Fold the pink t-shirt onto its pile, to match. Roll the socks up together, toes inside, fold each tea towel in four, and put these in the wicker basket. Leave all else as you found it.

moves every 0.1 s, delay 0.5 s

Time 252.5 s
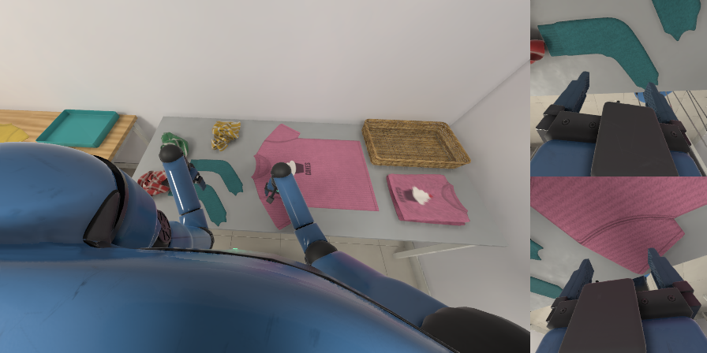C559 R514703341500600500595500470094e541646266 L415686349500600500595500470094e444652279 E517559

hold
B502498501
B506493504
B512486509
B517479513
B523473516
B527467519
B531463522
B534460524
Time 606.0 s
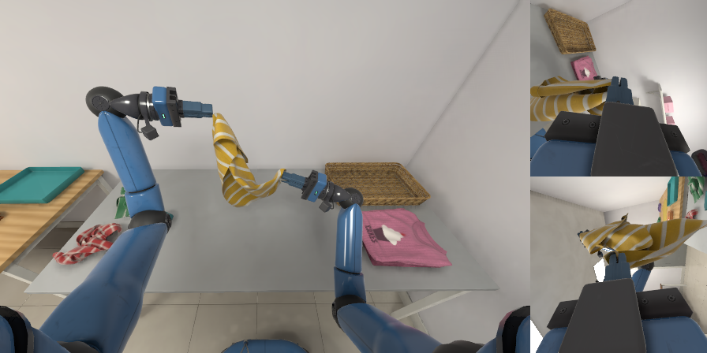C542 R514596362406482528479598493002e558651279 L462551374595517526527411462002e419610321 E500542

R506478505481502501500 L497518503489498497500
R506478505481502501500 L498519504489498497500
R505477505481502500500 L498520504489498497500
R505477505481502500500 L498521504489498497500
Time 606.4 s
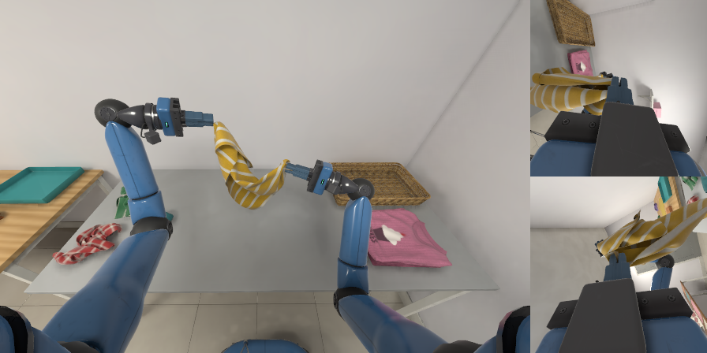C542 R517588364407491535479592466002e560648285 L461559376595517526523405479002e419614318 E500542

R505476505481502500500 L498521504489498497500
R505476505481502500500 L498521504489498497500
R505475505481502500500 L499522503489498497500
R505475505481502500500 L499522503489498497500
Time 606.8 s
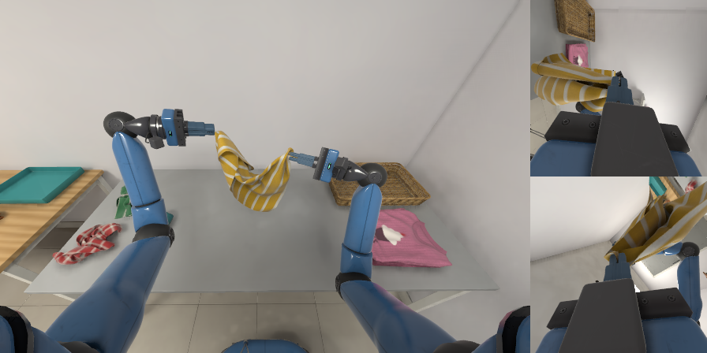C542 R519578367408502539477578442002e563642295 L460568378595517526519402495002e420619315 E500542

R505474505481502500500 L499523504489498497500
R505474505482502500500 L499523504489498497500
R504476504484501500500 L500520503490498498500
R503480504486501501500 L500517502492498498500
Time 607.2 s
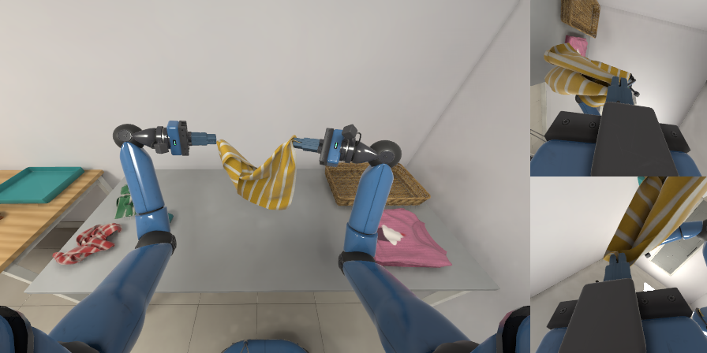C542 R521568369409511540475561425002e566631307 L459577379595517526515402510002e421624311 E500542

R502485503490501501500 L500512502494499498500
R501490501493501500500 L500508501496499499500
R500494500 L500504500498500500500
hold
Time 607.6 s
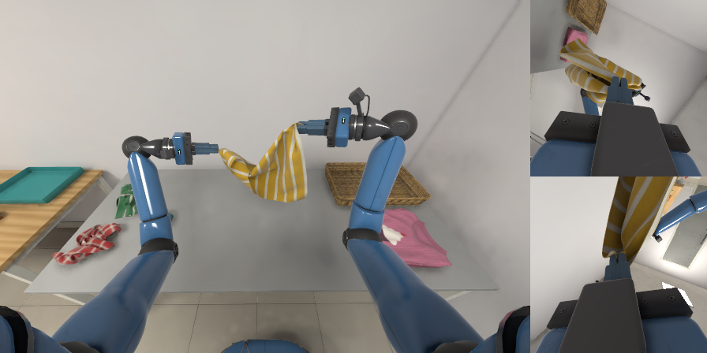C542 R523558371410522537473538412002e569618317 L459586381595518526510404527002e423628308 E500542

L500499499500500500500
hold
hold
hold
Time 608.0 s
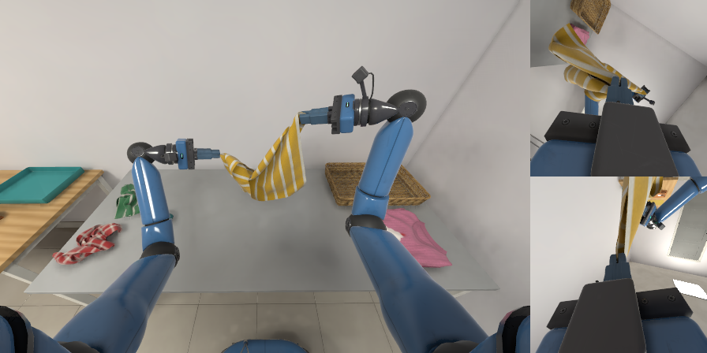C542 R524553372410526536471528408002e570611321 L459591382595518526508406533002e423630307 E500542

hold
L501503499498500499538
L502506499496500498500
L505511498493501496500
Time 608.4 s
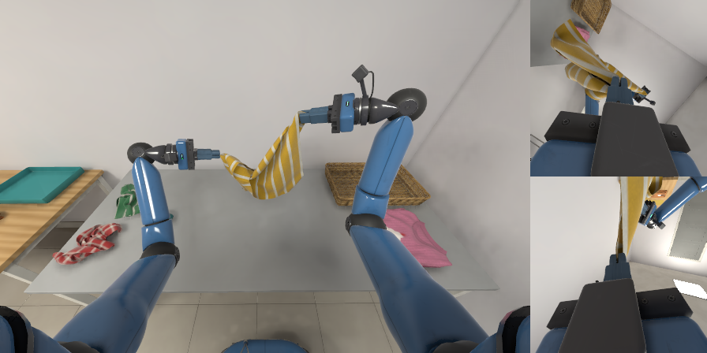C542 R524553372410526536471528408002e570611321 L459590382595518526509406533002e423630307 E500542

L507515497490501495500
L508519496487501493500
L508521495485502492500
L509523495485502492500
